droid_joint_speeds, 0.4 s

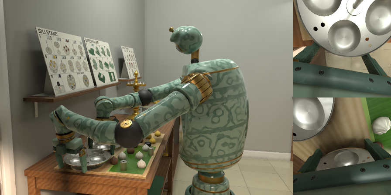R joints 82 -14 -81 55 -142 100 141, 504 149 44, 2 14 -99, -97 24 2, 110. L joints 64 44 -47 76 113 -120 -41, 552 330 39, -7 -17 -98, -97 24 3, 110. Torso joints 270. Base. Camera 73 1203 448, 20 -97 -14, -98 -20 1

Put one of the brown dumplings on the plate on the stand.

[0.09, 0.15, 0.01, 0.29, 0.02, 0.13, 0.07, 0.00, 0.10, 0.06, -0.02, 0.01, 0.15, -0.11, 0.05, 0.00, 0.000, 0.000, 0.000, 0.000]
